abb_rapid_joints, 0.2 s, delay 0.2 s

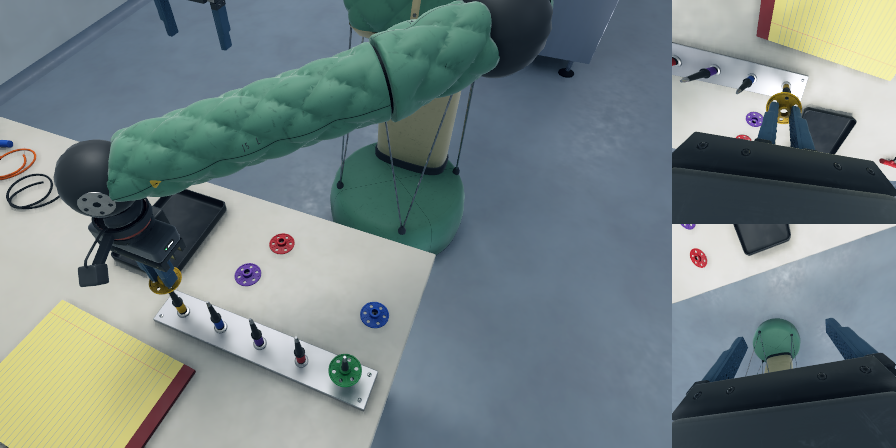R joints 88 55 -72 127 -81 104 -108, 602 -224 299, 0 0 -100, 0 -100 0, 110. L joints 96 9 -106 59 102 -80 52, 971 -63 135, 0 0 -100, 6 -100 0, 17. Torso joints 589. Camera 1163 344 695, -55 -30 -78, -44 90 -3
T_ROB_R: MoveAbsJ [88.1,55.5,-72.0,126.7,-81.4,103.9,-107.9], vmax, fine, tool0;
T_ROB_R: g_MoveTo 110.0;
T_ROB_L: MoveAbsJ [95.7,8.6,-106.0,59.4,102.4,-79.6,52.2], vmax, fine, tool0;
T_ROB_L: g_MoveTo 16.7;
Set_torso [589.2];

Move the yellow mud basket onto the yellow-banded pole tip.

T_ROB_R: MoveAbsJ [88.1,55.3,-72.0,126.6,-81.4,103.9,-107.8], vmax, fine, tool0;
T_ROB_L: MoveAbsJ [95.2,8.2,-105.9,59.0,102.1,-79.2,52.3], vmax, fine, tool0;
T_ROB_L: g_MoveTo 0.0;
